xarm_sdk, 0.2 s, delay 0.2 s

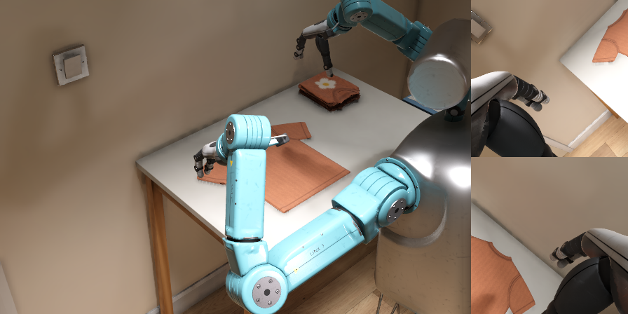R 546 2 325, 0 0 -100, 100 0 0, 96, tips 15 -12 123, 21 106 124, 4 106 125. L 357 443 269, 0 0 -100, -100 0 0, 96, tips 15 12 123, 21 -106 124, 4 -106 125. Base. Camera -449 1030 1097, 63 -49 -60, -61 -79 0
right.set_servo_cartesian([545.7, 2.1, 325.1, -179.9, 0.1, 90.0])
right.set_gripper_position(850)
right.move_thumb(15.0, -11.9, 123.1)
right.move_index(21.2, 105.6, 124.3)
right.move_middle(4.0, 106.1, 125.3)
left.set_servo_cartesian([356.6, 442.8, 269.3, 180.0, -0.1, -90.0])
left.set_gripper_position(850)
left.move_thumb(15.1, 12.0, 123.1)
left.move_index(21.2, -105.6, 124.2)
left.move_middle(4.1, -106.2, 125.3)
base.move(0.0, 0.0, 0.0)

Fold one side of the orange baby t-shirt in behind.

right.set_servo_cartesian([544.9, 0.7, 325.7, -180.0, 0.0, 90.0])
left.set_servo_cartesian([355.9, 441.6, 270.1, 180.0, 0.0, -90.0])
base.move(27.6, 47.9, 3.3)
